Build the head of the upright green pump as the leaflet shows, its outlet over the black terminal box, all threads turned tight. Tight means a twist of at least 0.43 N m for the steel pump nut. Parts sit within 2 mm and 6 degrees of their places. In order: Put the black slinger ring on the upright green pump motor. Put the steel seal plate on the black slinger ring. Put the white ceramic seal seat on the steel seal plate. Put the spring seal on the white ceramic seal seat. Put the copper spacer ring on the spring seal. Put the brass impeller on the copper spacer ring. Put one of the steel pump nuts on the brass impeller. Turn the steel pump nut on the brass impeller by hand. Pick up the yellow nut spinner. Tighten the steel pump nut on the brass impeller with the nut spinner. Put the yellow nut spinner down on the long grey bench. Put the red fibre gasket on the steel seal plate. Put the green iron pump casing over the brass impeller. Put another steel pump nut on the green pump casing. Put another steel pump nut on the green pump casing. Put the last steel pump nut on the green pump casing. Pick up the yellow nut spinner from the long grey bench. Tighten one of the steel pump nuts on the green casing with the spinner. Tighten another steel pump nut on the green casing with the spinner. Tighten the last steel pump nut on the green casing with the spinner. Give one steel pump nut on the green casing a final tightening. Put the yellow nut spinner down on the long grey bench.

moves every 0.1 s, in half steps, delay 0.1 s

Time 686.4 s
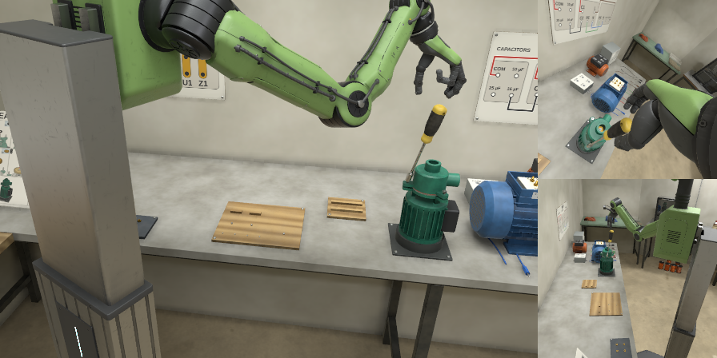C527 R598584524495600507600505493056t515512624i524582625m506582625r490540566e536579479

R511500483515534499500
R512502481515532499500
R515502478514530497500
R513502482510522497500
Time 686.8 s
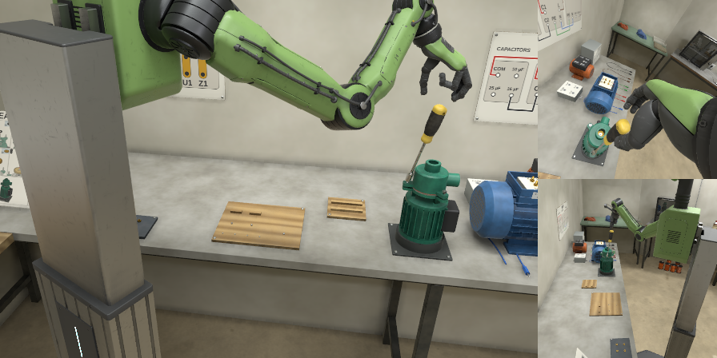C527 R601584521499598519595507470056t515512624i524582625m506582625r490540566e537579476

hold
R501500496500502500500
R500500500
R500500500500500500500
